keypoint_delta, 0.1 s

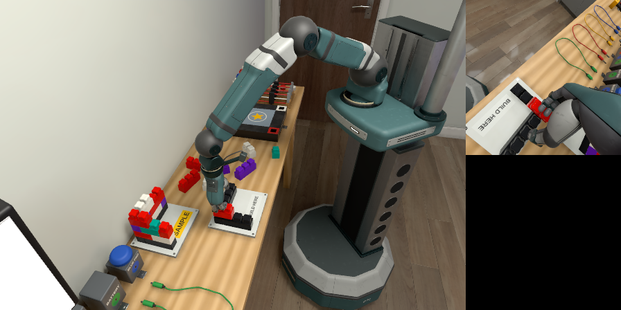R -71 722 679, 17 80 57, -24 60 -76, 39, tips 15 18 124, 21 72 125, 4 72 125. Base. Camera 845, -4 63 77, 100 6 0

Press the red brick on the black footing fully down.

R500517498502495506498505494t500500500i500508501m500508502 B500500500
